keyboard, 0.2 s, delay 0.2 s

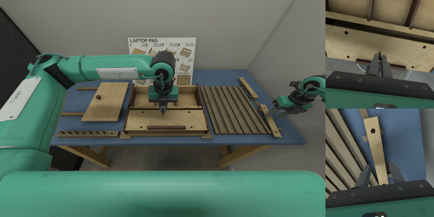R 581 470 319, 0 100 0, 98 0 -20, 46. L 0 389 301, -1 100 0, 100 1 0, 7. Base. Head 0 52. Camera 506, 0 79 62, 100 0 0

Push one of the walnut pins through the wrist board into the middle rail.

L> d45 r3 w11 x7
